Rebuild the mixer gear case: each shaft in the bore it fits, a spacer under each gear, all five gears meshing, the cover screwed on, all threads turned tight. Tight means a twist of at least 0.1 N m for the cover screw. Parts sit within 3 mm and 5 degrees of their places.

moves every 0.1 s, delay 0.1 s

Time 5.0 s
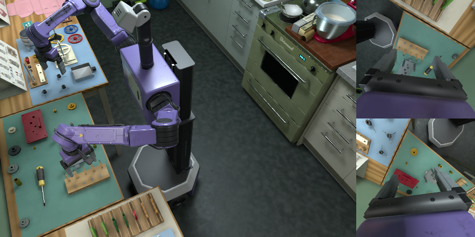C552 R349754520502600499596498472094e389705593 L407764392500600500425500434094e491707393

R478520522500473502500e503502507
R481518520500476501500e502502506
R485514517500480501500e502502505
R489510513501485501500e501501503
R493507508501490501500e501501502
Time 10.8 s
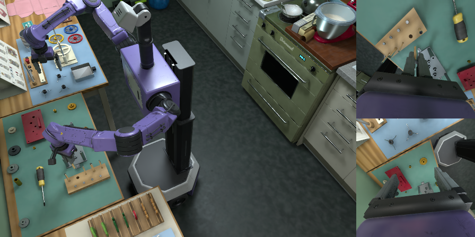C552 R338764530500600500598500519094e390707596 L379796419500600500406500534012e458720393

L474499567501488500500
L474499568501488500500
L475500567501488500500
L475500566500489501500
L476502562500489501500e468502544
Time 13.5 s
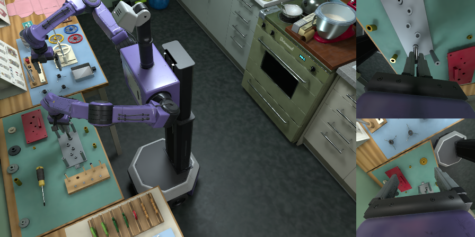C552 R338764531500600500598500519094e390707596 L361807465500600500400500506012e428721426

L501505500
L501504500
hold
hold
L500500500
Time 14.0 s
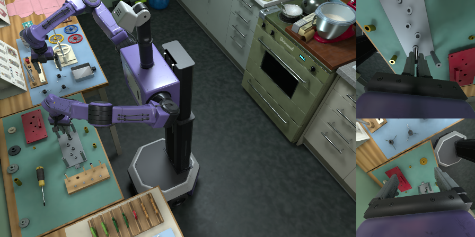C552 R338764531500600500598500519094e390707596 L361809465500600500400500506012e428722426

hold
hold
L500500500500500500513
hold
hold
hold
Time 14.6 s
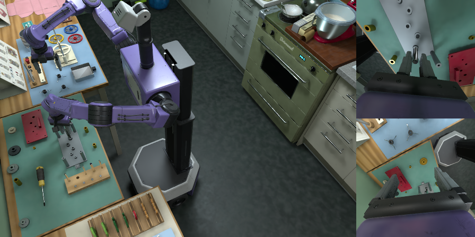C552 R338764531500600500598500519094e390707596 L361809466500600500400500506025e428722426

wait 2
L500492500
L501484499500500500503
L503471496500501500500e510488493
L508464490500502500500
L517468479500504500500
L527478467500507500500
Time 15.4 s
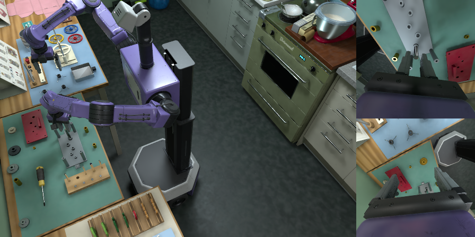C552 R338764531500600500598500519094e390707596 L362801464500600500400500507028e430718424

L536490457500509500500
L541497452500510500500e539493454
L543500450500510499500
L543501449500511499500
L542501449500511499500
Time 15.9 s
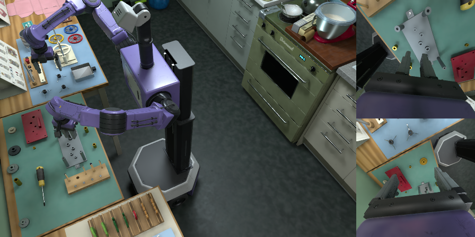C552 R338764531500600500598500519094e390707596 L376796448499600500402499519028e445713408

L543501449500511499500
L543501450500510499500e552511463
L542502450500510499500
L537507456500509499500
L530512464499508499500
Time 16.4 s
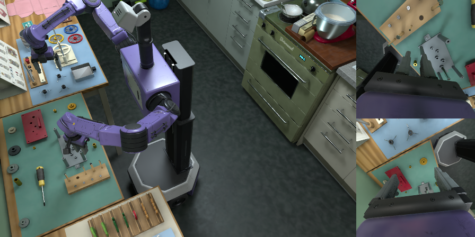C552 R338764531500600500598500519094e390707596 L393796427499600501406499534028e466716392

L520515477
L510514488
L504510496
hold
L500501500500500500500
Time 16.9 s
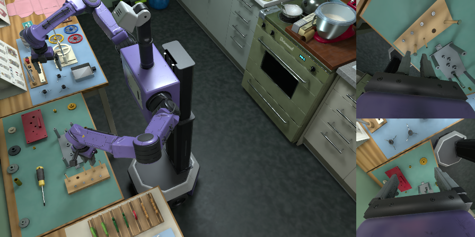C552 R338764531500600500598500519094e390707596 L401801417500600500408500540028e475721386

L500500500
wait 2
L500504500
L500508500
L501515500
L501520500
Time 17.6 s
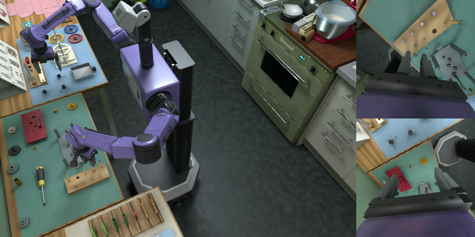C552 R338764531500600500598500519094e390707596 L401803417500600500408500540028e474721386

L501520500
L500516500
L500509500
hold
hold
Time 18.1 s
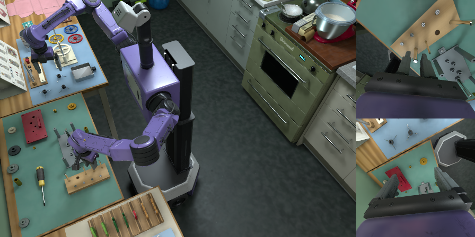C552 R338764531500600500598500519094e390707596 L401809417500600500408500540028e473723386

hold
L500500500500500500472
hold
hold
hold
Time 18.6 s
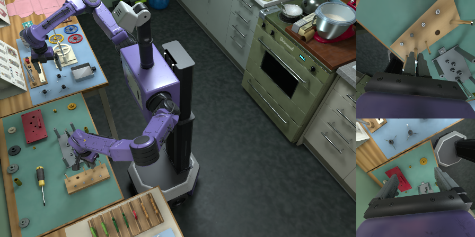C552 R338764531500600500598500519094e390707596 L401809417500600500408500540010e473723385

L500495500
L500487500e505499499
L498472502
L494458506500499500500
L485450514500496500500
L474451525500493500500
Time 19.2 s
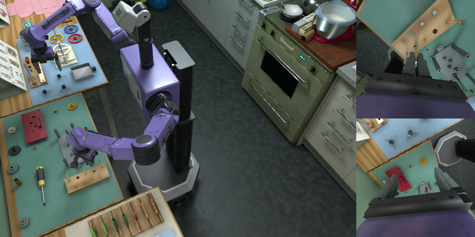C552 R338764530500600500598500519094e390707596 L401802417500600500408500540009e474721386

L464459534500490500500
L457469541500489500500e456478533
L453482544500489500500e451486535
L451495546500489500500e448494537
L451508546500488501500
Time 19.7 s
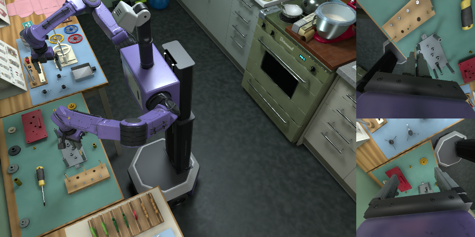C552 R338764531500600500598500519094e390707596 L387786431501600500404501528009e461710398

L451518547501488501500
L453525545501488501500
L457529541500490501500
L466528532500492501500
L478524520500495501500
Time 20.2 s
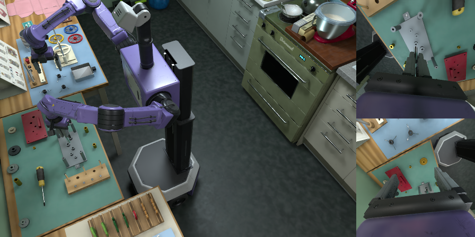C552 R338764531500600500598500519094e390707596 L367792450501600500401501511009e439713415

L489517509
hold
L499504499500499501500
hold
hold
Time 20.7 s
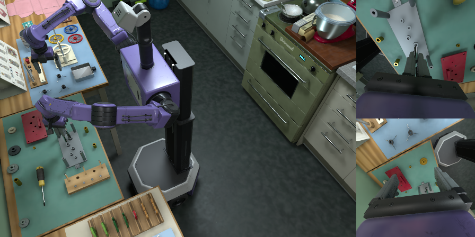C552 R338764531500600500598500519094e390707596 L361799455500600500400500507009e433717421

hold
L500506500
L501513500e497508497
L501518500
L500518500
